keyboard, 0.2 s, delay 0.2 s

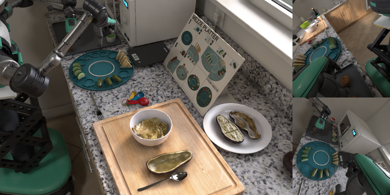R -178 683 1087, 0 100 0, 12 0 99, 29, tips 16 16 107, 16 78 108, 6 43 75, -10 41 66, -21 39 59. L -422 931 1457, -16 98 -7, -35 1 94, 29, tips 15 -16 125, 15 -77 126, 6 -43 74, -10 -40 66, -21 -39 59. Base. Camera 973, 0 67 74, 100 0 0

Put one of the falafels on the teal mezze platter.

R> x1
